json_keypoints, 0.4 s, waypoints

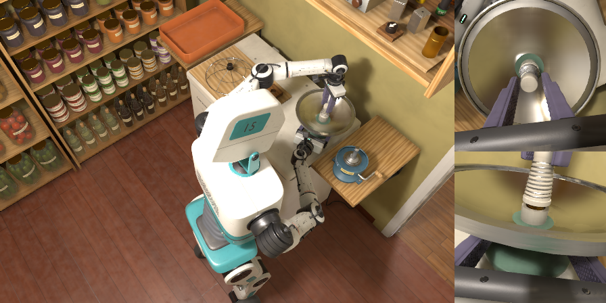R 604 233 29, 83 52 -21, 54 -84 1, 110. L 618 241 145, 0 0 -100, 16 99 0, 39. Base. Camera -261 -577 1582, 22 48 -85, 89 -45 -2
{"right": {"points": [505.3, 170.0, 53.7, 569.4, 287.9, 28.3, 639.4, 178.0, 29.1]}, "left": {"points": [617.4, 241.1, 264.9, 622.6, 270.5, 145.0, 613.0, 211.8, 144.9]}, "base": [0.0, 0.0, 0.000]}

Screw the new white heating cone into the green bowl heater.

{"right": {"points": [505.3, 169.4, 47.0, 568.9, 287.0, 19.9, 638.9, 177.5, 20.2]}, "left": {"points": [618.1, 241.0, 264.1, 602.2, 266.5, 144.2, 632.8, 215.5, 144.0]}, "base": [0.1, 0.0, 0.000]}
